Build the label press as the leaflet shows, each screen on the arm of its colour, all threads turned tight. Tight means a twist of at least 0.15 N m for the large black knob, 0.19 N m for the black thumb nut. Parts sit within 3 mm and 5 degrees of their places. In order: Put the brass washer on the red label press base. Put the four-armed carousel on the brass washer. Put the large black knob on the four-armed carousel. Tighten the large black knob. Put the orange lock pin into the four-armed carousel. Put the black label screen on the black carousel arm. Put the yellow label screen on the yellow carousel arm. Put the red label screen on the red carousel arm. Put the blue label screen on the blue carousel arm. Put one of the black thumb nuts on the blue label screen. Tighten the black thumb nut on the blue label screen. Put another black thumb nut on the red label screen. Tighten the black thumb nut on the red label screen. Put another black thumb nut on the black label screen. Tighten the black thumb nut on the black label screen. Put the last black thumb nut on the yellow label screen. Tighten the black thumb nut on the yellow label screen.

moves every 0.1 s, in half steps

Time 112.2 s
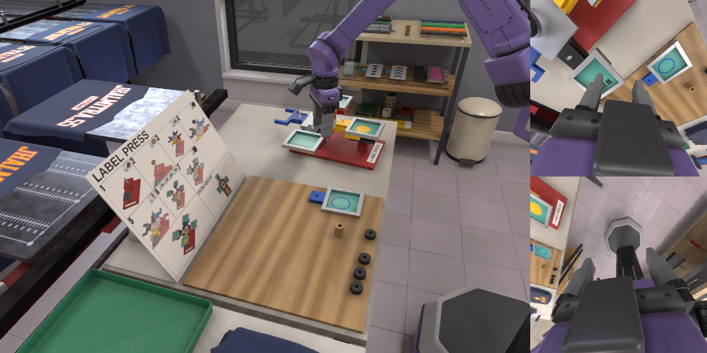C536 R653580515500600500593500536094e736536529 L534638484500600501519501402054e582524448

L471552359499564502500
L473570369499560502500
L478588391497554500500
L483600422497544500500
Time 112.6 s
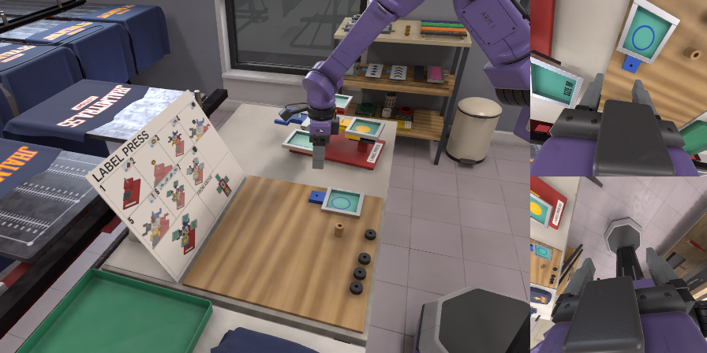C536 R654580515500600500593500536094e736536529 L529649461500600501483501402054e573528432

L489594454499532502500e451554492
L495574478499518502500
L499550492
L500528497500502500500
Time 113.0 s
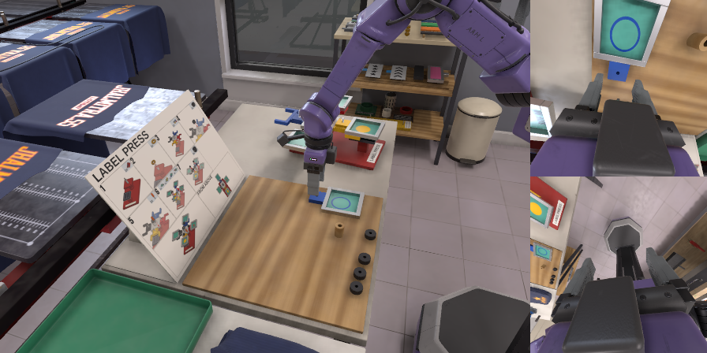C536 R653580515500600500593500536094e736536529 L528663455500600500468500405054e566536432

L500514500
L500508500
hold
hold
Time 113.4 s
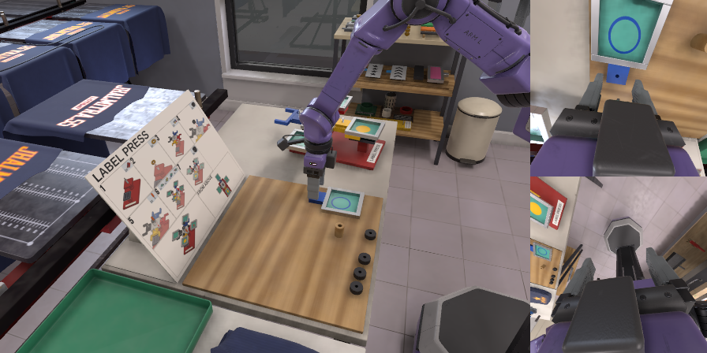C536 R653580515500600500593500536094e736536529 L528665455500600500468500405054e564538432

hold
hold
L508508499
L514518499
L514528499
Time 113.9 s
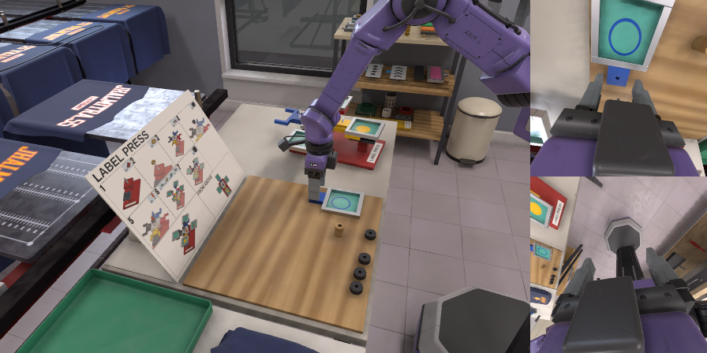C536 R653580515500600500593500536094e736536529 L529666455500600500468500405054e564539432

L508530499
L503524500
L503516500
L502510501
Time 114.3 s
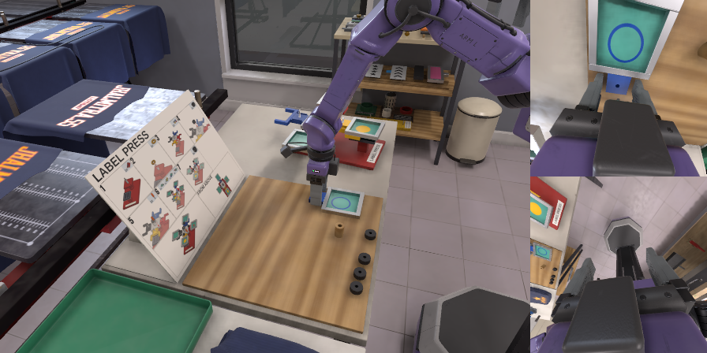C536 R653580515500600500593500536094e736536529 L530670455500600500468500405054e562541434

hold
hold
hold
L501500498500500500460
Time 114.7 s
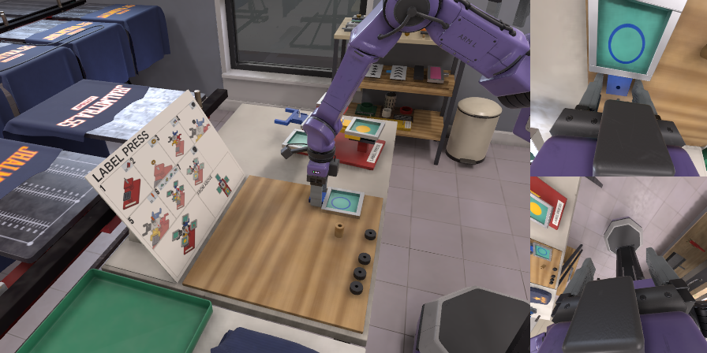C536 R653580515500600500593500536094e736536529 L530671455500600500468500405054e562542434

L501500498500500500460
L500500500500500500460
L500500500500500500490
L500498500500500500490
L500486500500500500490
